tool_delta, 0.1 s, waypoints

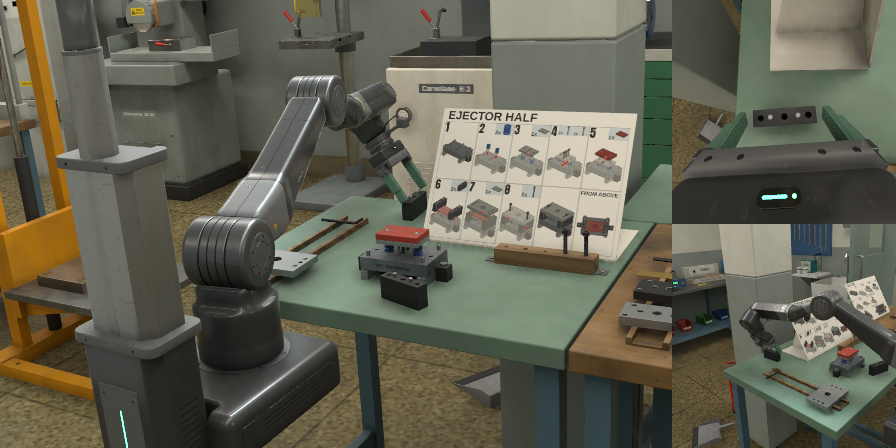R 133 591 1994, 50 83 -26, -45 0 -89, 109. Base. Camera 652, -3 31 95, 100 8 0

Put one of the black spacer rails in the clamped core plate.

R492501520500499500500
